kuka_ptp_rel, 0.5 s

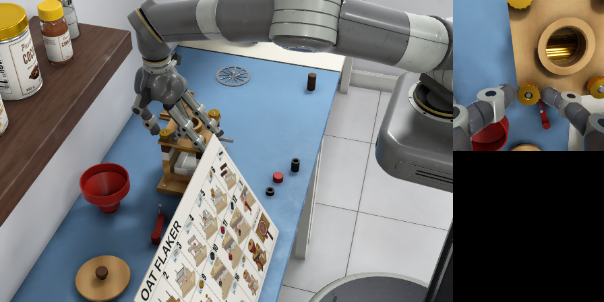R joints -52 61 -61 92 37 76 136, 638 132 170, -2 0 -100, -100 3 2, 28, tips 0 -27 176, 30 121 160, 0 25 178, -30 117 163. Torso joints 906. Base. Camera 89 1090 1098, 28 -68 -67, -93 -38 -1

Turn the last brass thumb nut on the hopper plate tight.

PTP_REL {A1 6.58, A2 -8.71, A3 13.54, A4 0.46, A5 -11.00, A6 -10.45, A7 -47.21}
GRIP(30.4)
SET_index({index_x 0.0, index_y 2.0, index_z -1.7})
SET_ring({ring_x 0.0, ring_y 4.4, ring_z -3.6})
